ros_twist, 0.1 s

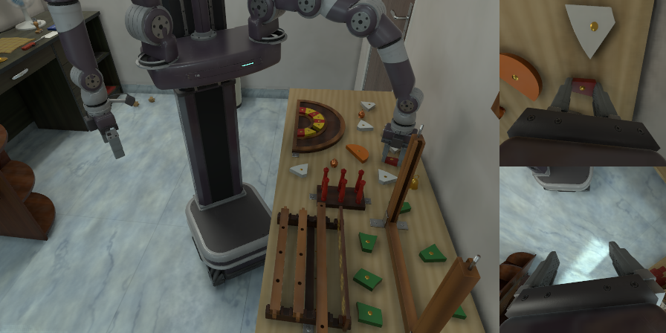R 152 -390 156, 0 0 -100, 98 21 0, 94. L 471 449 18, 0 0 -100, 79 61 0, 40. Base. Camera 1078 -322 745, -71 29 -65, 41 91 -4

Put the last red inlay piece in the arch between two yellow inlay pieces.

right_twist: {linear: {x: 0.000, y: 0.000, z: 0.000}, angular: {x: 0.00, y: 0.00, z: 0.00}}
right_gripper: {position: 0.094}
left_twist: {linear: {x: 0.000, y: 0.000, z: 0.040}, angular: {x: 0.00, y: 0.00, z: 0.00}}
left_gripper: {position: 0.035}
cmd_vel: {linear: {x: 0.000, y: 0.000}, angular: {z: 0.00}}
